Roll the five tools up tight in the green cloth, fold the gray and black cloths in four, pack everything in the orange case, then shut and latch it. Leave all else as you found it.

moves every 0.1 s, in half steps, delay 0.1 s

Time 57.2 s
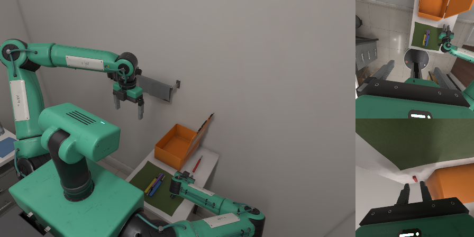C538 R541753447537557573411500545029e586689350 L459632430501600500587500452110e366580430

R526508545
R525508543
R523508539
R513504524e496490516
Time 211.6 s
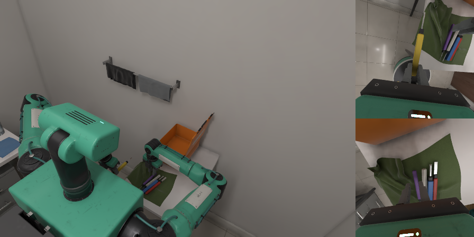C538 R485754447500600500581500441023e556690388 L436741435528596508586479453015e338657459

R500504500
R504510498500500500497
R507514498
R508514500
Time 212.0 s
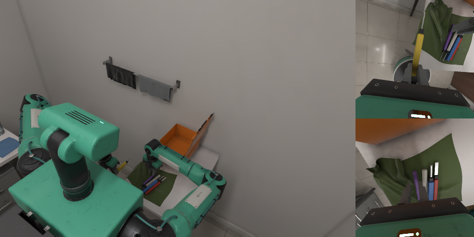C538 R485755447500600500581500441020e556690388 L435741435528596508586479453015e338657459

R508512500
R506510500
R504506498
R501502499
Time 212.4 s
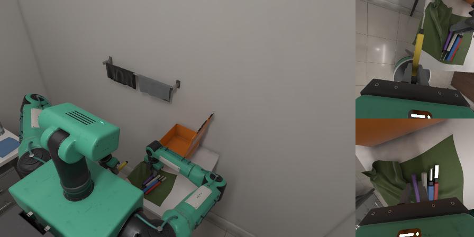C538 R487758447500600500581500441020e556692387 L436741435528596508586479453015e338657459

hold
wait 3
R500500497
R500502497
R501506496
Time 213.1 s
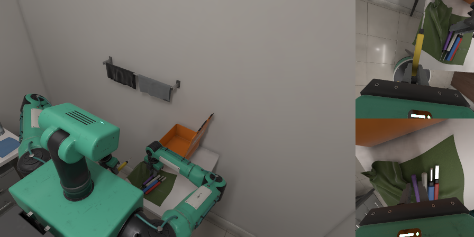C538 R487759448500600500581500441020e556692387 L436741435528596508586479453015e338657459

R503506497
R501506499
R500506497
R500506497
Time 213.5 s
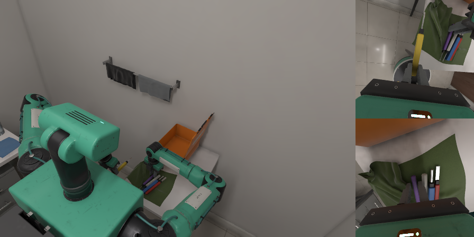C538 R487760448500600500581500441020e556693387 L436741435528596508586479453015e338657459

R501506499
R500504497
hold
hold
